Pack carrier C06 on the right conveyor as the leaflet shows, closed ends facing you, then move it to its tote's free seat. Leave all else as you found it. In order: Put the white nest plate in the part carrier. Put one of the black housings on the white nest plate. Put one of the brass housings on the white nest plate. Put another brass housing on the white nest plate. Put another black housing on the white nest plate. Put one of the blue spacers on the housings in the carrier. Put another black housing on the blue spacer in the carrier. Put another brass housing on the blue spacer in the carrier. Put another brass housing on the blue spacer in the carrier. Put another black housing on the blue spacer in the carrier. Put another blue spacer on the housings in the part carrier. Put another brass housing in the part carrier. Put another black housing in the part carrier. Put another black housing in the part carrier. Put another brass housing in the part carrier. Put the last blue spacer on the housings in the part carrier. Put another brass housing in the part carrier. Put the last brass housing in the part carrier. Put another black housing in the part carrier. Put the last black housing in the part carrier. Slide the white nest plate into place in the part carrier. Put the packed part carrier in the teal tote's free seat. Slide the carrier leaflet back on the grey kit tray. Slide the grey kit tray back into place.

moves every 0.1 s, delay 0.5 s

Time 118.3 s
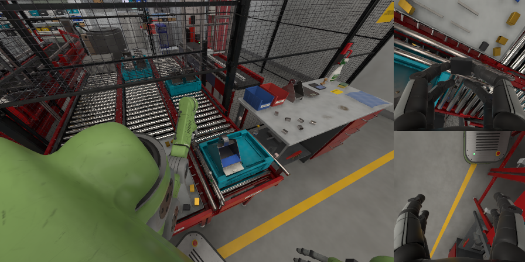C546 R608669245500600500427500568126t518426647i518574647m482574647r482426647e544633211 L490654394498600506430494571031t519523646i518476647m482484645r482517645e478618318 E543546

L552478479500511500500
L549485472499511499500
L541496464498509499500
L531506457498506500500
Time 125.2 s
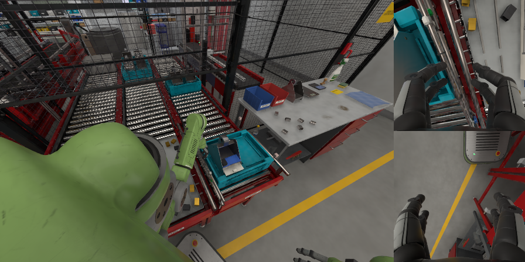C545 R608669245500600500427500568126t518426647i518574647m482574647r482426647e544634211 L500663365502600496400502495048t518532646i518469647m482468647r482532647e477621297 E543546

L472497524500482500500e495499518
L472496525501482500500e495498519
L473495524501482500500
L474495522501482501500
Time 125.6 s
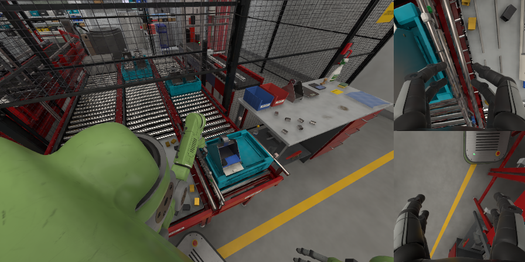C545 R608669245500600500427500568126t518426647i518574647m482574647r482426647e544634211 L498664367503600495400502490048t518532646i518469647m482468647r482532647e477620298 E543546

L476495521501482501500
L477495520501482501500
L478494519501483501500
L478494517501483500500
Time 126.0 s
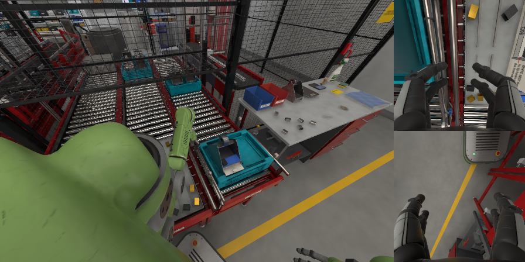C546 R608669245500600500427500568126t518426647i518574647m482574647r482426647e544634211 L486662377504600496407502464048t518532646i518469647m482468647r482532647e475619305 E543546

L479495516501482500500
L480495516501482501500
L481495515501483501500
L482495513500483501500
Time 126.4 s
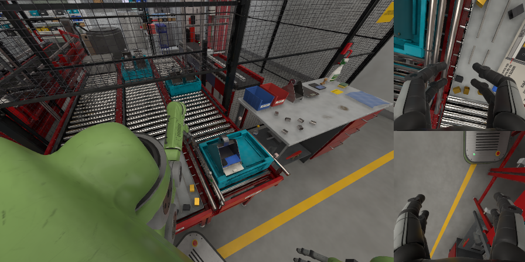C546 R608669245500600500427500568126t518426647i518574647m482574647r482426647e544634211 L476661387504600497420502440048t518532646i518469647m482468647r482532647e472618314 E543546

L482495512500482501500
L482495512501482501500
L483495512501482501500
L483494511501482501500
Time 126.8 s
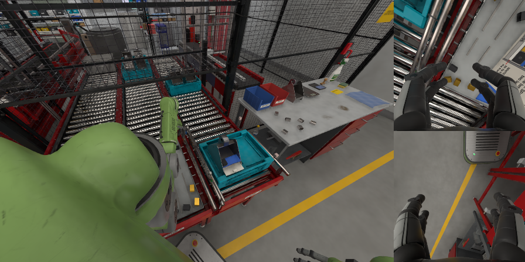C546 R608669245500600500427500568126t518426647i518574647m482574647r482426647e544634211 L466659395504600499440502420048t518532646i518469647m482468647r482532647e469617322 E543546

L484495511500483501500
L484496511500483501500
L484496510501482501500
L484497510501482501500
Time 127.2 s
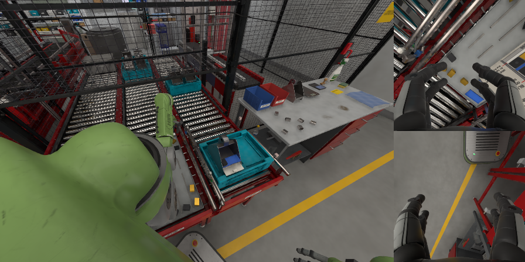C546 R608669245500600500427500568126t518426647i518574647m482574647r482426647e544634211 L458657402503600500463501407048t518532646i518469647m482468647r482532647e465615328 E543546

L484499510500483501500
L484501510500483501500
L485504510500483501500
L485509510500483501500
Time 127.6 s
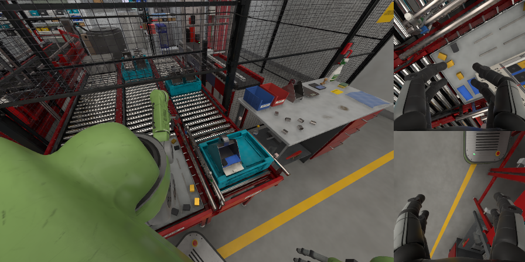C546 R608669245500600500427500568126t518426647i518574647m482574647r482426647e544634211 L451656407502600500490500401048t518532646i518469647m482468647r482532647e462613334 E543546

L485514509501483500500
L488520507501487500500
L492524504501492501500
L496522501501495501500
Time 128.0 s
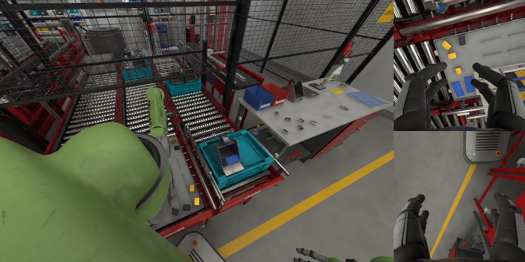C546 R608669244500600500427500568126t518426647i518574647m482574647r482426647e544634211 L445655412501600500514500401048t518532646i518469647m482468647r482532647e459611339 E543546

L499516499
L500507499
hold
L501499498
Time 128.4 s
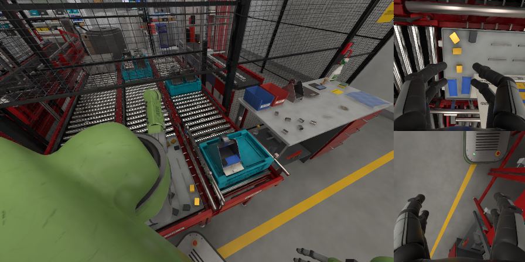C546 R608669244500600500427500568126t518426647i518574647m482574647r482426647e545634210 L437662417501600499540499409048t518532646i518469647m482468647r482532647e455610343 E543546

hold
hold
R500504499e500502500 L500503499e499503501
R500513499e499510500 L500512499e499510501
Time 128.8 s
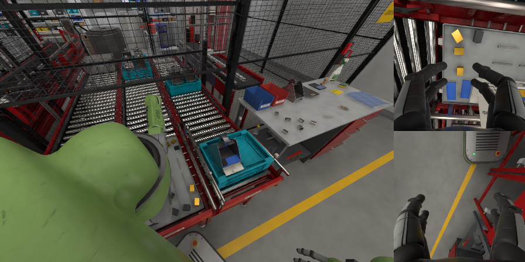C546 R608669244500600500427500568126t518426647i518574647m482574647r482426647e545634210 L436670418500600499545500410048t518532646i518469647m482468647r482532647e455612343 E543546

R500520498e499519500 L500519498e500516501
R500522498e500522500 L500521498e500519500
R501521498e500521500 L500520499e500520501
R500520499e500520500 L500519499e500520501
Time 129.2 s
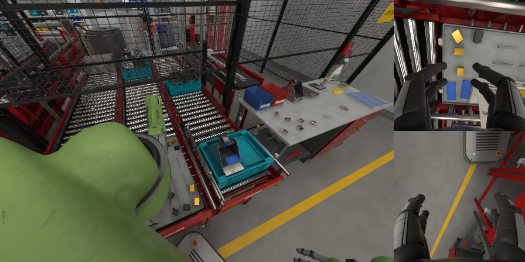C546 R608669244500600500427500568126t518426647i518574647m482574647r482426647e545634210 L436670418500600500544500410048t518532646i518469647m482468647r482532647e455613343 E543546

R500519499e500520500 L500518499e500520501
R500518498e501519500 L500517498e500520501
R500514498e501516500 L500512498e500518501
L500505498e499511502
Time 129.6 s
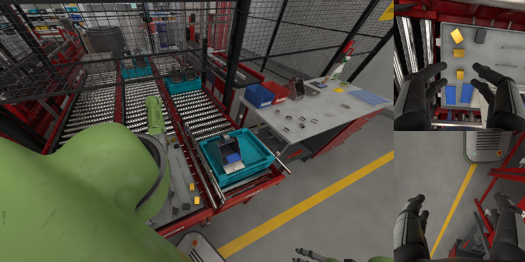C546 R608670244500600500427500568126t518426647i518574647m482574647r482426647e544635210 L436671418500600500544500410048t518532646i518469647m482468647r482532647e455614343 E543546

R500501499 L500500499e499503502
Le500499502
hold
hold
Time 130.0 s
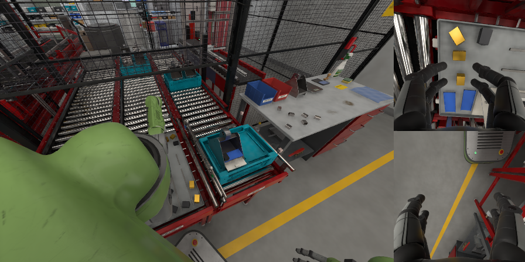C546 R608670244500600500427500568126t518426647i518574647m482574647r482426647e544634210 L436671418500600500544500410048t518532646i518469647m482468647r482532647e455613343 E543546

L501508499
L501515500
L500514500
L500509500
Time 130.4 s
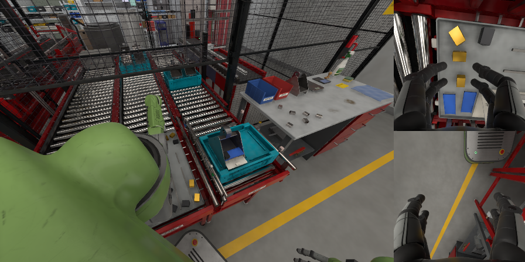C546 R608669244500600500427500568126t518426647i518574647m482574647r482426647e544633210 L436670418500600500544500410048t518532646i518469647m482468647r482532647e455613343 E543546

L500505499
hold
L500499498
hold
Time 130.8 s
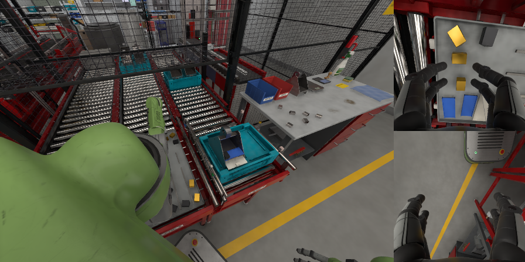C546 R608669244500600500427500568126t518426647i518574647m482574647r482426647e544633210 L437674418500600500544500410048t518532646i518469647m482468647r482532647e455613343 E543546

R500500499
hold
hold
L499507499500501499500
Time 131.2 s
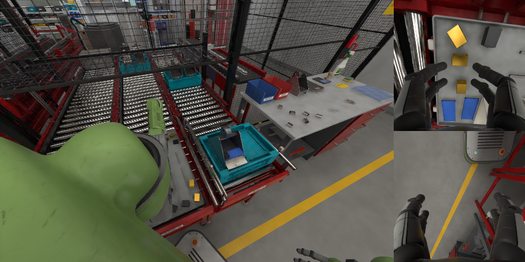C546 R608669244500600500427500568126t518426647i518574647m482574647r482426647e544633210 L437676418500600500544500410048t518532646i518469647m482468647r482532647e455613343 E543546

L499514499500502499500
L500518499
L500518499
L500514499
L500508499t500498500i500503500m500503500r500497500
L500504498501500500500t500492500i500508500m500508500r500492500
